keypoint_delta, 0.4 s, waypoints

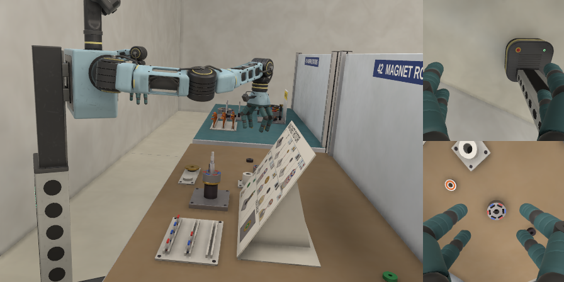R 183 263 1376, -2 100 0, -72 -1 69, 59, tips 19 -38 131, 19 38 131, -19 38 131, -19 -38 131. L -344 239 1788, 0 100 0, 43 0 -90, 112, tips 19 66 131, 19 -66 131, -19 -66 131, -19 66 131. Base. Camera 1314, 1 23 97, 100 -5 0

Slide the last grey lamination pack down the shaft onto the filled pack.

R504500504512499501497501498t500500500i500500499m500500500r500500500 L500500499 B500500500
